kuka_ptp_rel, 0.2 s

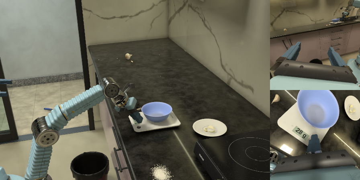R joints 68 -5 37 62 -15 77 136, 397 -569 55, 45 -35 -82, 1 -92 40, 0. L joints 8 -22 -24 108 61 85 64, 357 303 44, 56 -83 -7, -80 -52 -31, 94. Torso joints 174. Camera -641 -1221 773, 76 49 -42, 53 -85 -4

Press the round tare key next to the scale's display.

R: PTP_REL {A1 0.34, A2 -1.12, A3 -1.62, A4 2.48, A5 1.76, A6 -1.88, A7 -1.07}
